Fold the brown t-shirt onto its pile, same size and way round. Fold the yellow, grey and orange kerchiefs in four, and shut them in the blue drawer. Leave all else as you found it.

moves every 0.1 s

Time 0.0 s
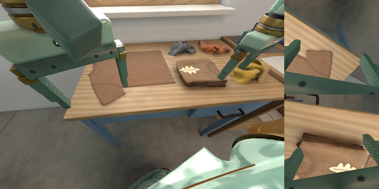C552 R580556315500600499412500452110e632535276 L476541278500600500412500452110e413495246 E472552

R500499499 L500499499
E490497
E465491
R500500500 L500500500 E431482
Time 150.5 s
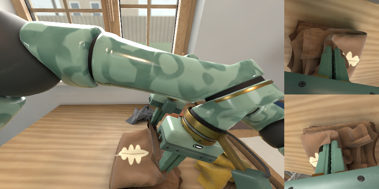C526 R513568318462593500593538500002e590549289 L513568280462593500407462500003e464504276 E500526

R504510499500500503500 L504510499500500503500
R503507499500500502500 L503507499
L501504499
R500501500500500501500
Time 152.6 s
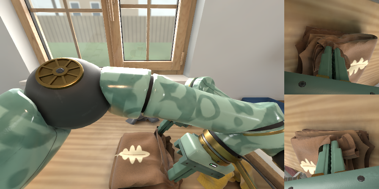C526 R519579318448585500585552500002e600565282 L519579280447585500415447500003e478516276 E500526

R500500499
hold
hold
R499499499500500500518 L499500499500500500517
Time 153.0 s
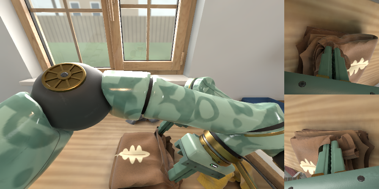C526 R519579318448586500586552500002e600565282 L520579280447585500415447500003e478517276 E500526

hold
hold
R500500500
hold
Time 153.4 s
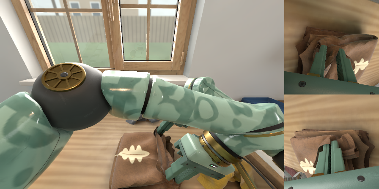C526 R519579318448586500586552500002e600565282 L519579280447585500415447500020e478517276 E500526

hold
R500499499 L501499500
R502499499500500499500 L503499499500500498500
R505498499500500497500 L505499499500500497500
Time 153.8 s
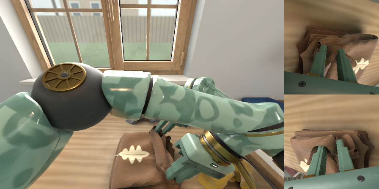C526 R520579318449586500586551500020e600564282 L520579280448585500415448500020e478517276 E500526

R509498500500500495500 L507498499500500495500
R512497500500500493500 L511497499500500492500
R515497500500500490500 L514496499499500489500
R517496500501500488500 L516496499499500488500
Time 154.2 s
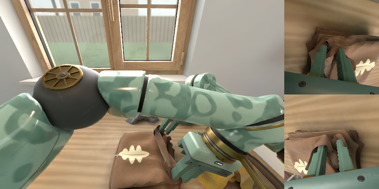C526 R524578318457590500590543500020e601559283 L524578280458591500409458500020e477518278 E500526

R518495499501500486500 L517495500500500487500
R517494499500500486500 L517494499500500486500
R513493500500500486500 L513493499500500486500
R508492500500500487500 L509492500500500488500
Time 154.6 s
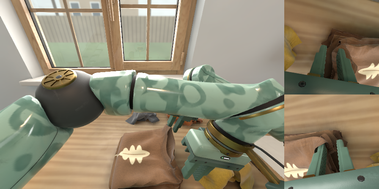C526 R531576318475597500597525500020e601550284 L531576280476597500403476500020e473520281 E500526

R505490500500500489500 L505491500500500490500
R503488499500500491500 L503488499500500491500
R502487499500500492500 L502487499500500491500
R502486499500500492500 L501486499500500492500e487503506
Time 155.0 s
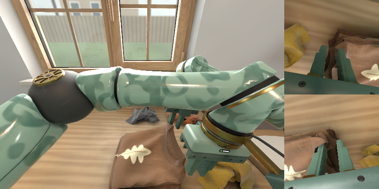C526 R533571318489599500599511500020e597541285 L533571280490599500401490500020e467521283 E500526

R502486499500500493500 L501486499500500493500
R501487500501500494500 L501487499500500494500
R501489500501500495500 L501490499500500496500
R500492499500500496500 L500493500500500497500
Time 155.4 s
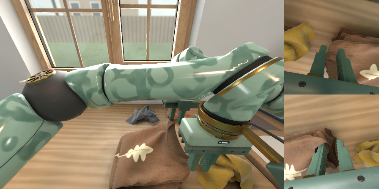C526 R533566318498600501600502500020e594533286 L533566280498600500400498500020e463521285 E500526

R500496499 L500496500
hold
hold
hold
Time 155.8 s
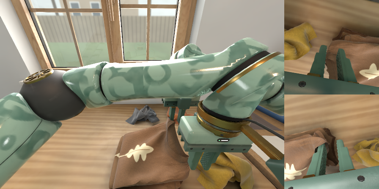C526 R533565318500600500600500500020e593532286 L533565280500600500400500500020e463521285 E500526

L500499499
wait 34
R500500499500500501500 L496499500
R499500499500500502500 L492499501500500500496
R499501499500500504500 L487500503
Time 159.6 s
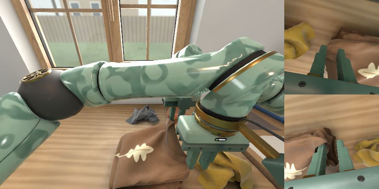C526 R533566318498600500600502500020e594532286 L532565280500600500400500500020e461521285 E500526

R499501500500500505500 L484500504
R498502500500500506500 L480499506
R498503499500500506500 L478499508
R498504499500501507500 L478499509
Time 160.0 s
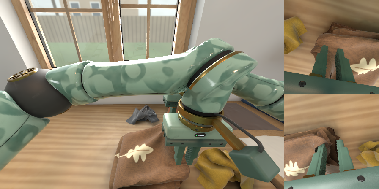C526 R533567318490600500600510500020e596536285 L524565283500600500400500500016e453521287 E500526

R498504499500500507500 L479499510
R498504499500500507500 L480499510
R498504499500500507500 L481499511
R498505499500500507500 L482499511
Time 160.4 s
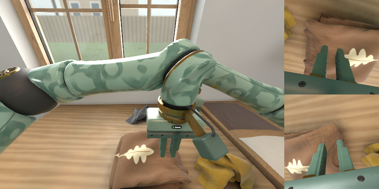C526 R532568318481598500598519500020e600542284 L516565287500600500400500500016e445521288 E500526

R498506499500500507500 L483499512500499500484
R497506500500500507500 L484499513
R497506499500500507500 L486500513e486504501
R497507499500500508500e505520496 L486501516
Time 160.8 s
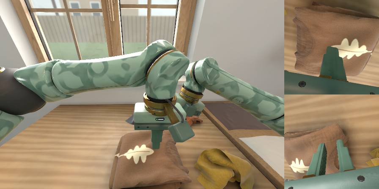C526 R531572318471596500596529500020e602548283 L509565293500600500400500499000e438521288 E500526

R497508499500500508500 L486503519
R496510499500500508500 L487506522
R495510499500500508500 L488507522
R495509499500500508500 L490509519
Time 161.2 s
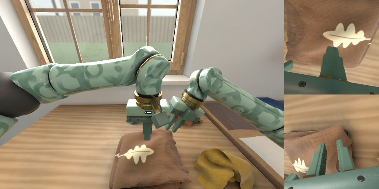C526 R529576318460592500592540500020e604557281 L503568302500600500400500499000e433523289 E500526

R496508500500500507500 L492510516
R497507500500500505500 L495512510
R497504499500500504500 L498514505
R498502499 L499516501
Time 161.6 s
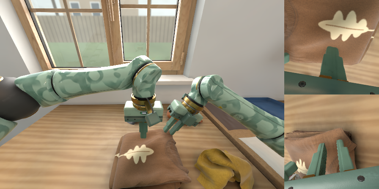C526 R528579318453588500588547500020e605563280 L501572306500600500400500499000e431526289 E500526

R499502499 L500516499
L500513499
L500510499
L500505499
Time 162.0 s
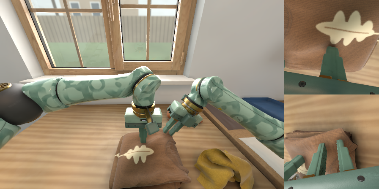C526 R528580318452588500588548500020e605564279 L500579306500600500400500499000e431529290 E500526

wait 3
L500500500
hold
L500501499
hold
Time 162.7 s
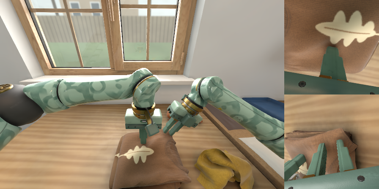C526 R528580318452588500588548500020e605563279 L501580307500600500400500499000e431530290 E500526

hold
L500500500
L500501500
hold
L500501499
